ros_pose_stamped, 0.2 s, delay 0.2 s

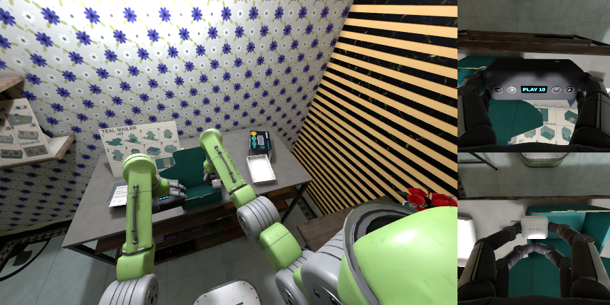R 552 -84 959, 0 -1 -100, -1 100 -1, 37, tips 19 -25 147, 18 28 147, -18 6 141, -18 -6 141. L 496 146 988, 18 0 -98, -1 100 -1, 126, tips 18 81 142, 18 -82 141, -18 -81 142, -18 82 142. Base. Camera 113 -22 1576, 69 -20 -70, -28 -96 0
right_pose: {position: {x: 0.5517, y: -0.0843, z: 0.9591}, orientation: {x: 0.007, y: -1.000, z: 0.004, w: 0.002}}
right_gripper: {position: 0.0369}
right_thumb: {thumb_x: 0.0186, thumb_y: -0.0246, thumb_z: 0.1465}
right_index: {index_x: 0.0184, index_y: 0.0283, index_z: 0.1466}
right_middle: {middle_x: -0.0184, middle_y: 0.0061, middle_z: 0.1408}
right_ring: {ring_x: -0.0184, ring_y: -0.0059, ring_z: 0.1409}
left_pose: {position: {x: 0.4961, y: 0.1459, z: 0.9877}, orientation: {x: -0.007, y: 0.996, z: -0.003, w: 0.089}}
left_gripper: {position: 0.1261}
left_thumb: {thumb_x: 0.0183, thumb_y: 0.0814, thumb_z: 0.1416}
left_index: {index_x: 0.0184, index_y: -0.0820, index_z: 0.1413}
left_middle: {middle_x: -0.0184, middle_y: -0.0812, middle_z: 0.1420}
left_ring: {ring_x: -0.0184, ring_y: 0.0825, ring_z: 0.1415}
base: {forward: 0.0000, left: 0.0000, turn_left: 0.000}

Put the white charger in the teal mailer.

right_pose: {position: {x: 0.5732, y: -0.0132, z: 0.9390}, orientation: {x: 0.008, y: -1.000, z: 0.002, w: 0.017}}
right_gripper: {position: 0.0223}
right_thumb: {thumb_x: 0.0186, thumb_y: -0.0048, thumb_z: 0.1397}
right_index: {index_x: 0.0184, index_y: -0.0006, index_z: 0.1367}
right_middle: {middle_x: -0.0184, middle_y: 0.0001, middle_z: 0.1382}
right_ring: {ring_x: -0.0184, ring_y: 0.0009, ring_z: 0.1376}
left_pose: {position: {x: 0.4936, y: 0.1773, z: 0.9866}, orientation: {x: -0.010, y: 0.996, z: -0.001, w: 0.089}}
left_thumb: {thumb_x: 0.0183, thumb_y: 0.0626, thumb_z: 0.1482}
left_index: {index_x: 0.0184, index_y: -0.0540, index_z: 0.1503}
left_middle: {middle_x: -0.0184, middle_y: -0.0555, middle_z: 0.1501}
left_ring: {ring_x: -0.0184, ring_y: 0.0545, ring_z: 0.1505}
base: {forward: -0.0001, left: 0.0002, turn_left: 0.000}
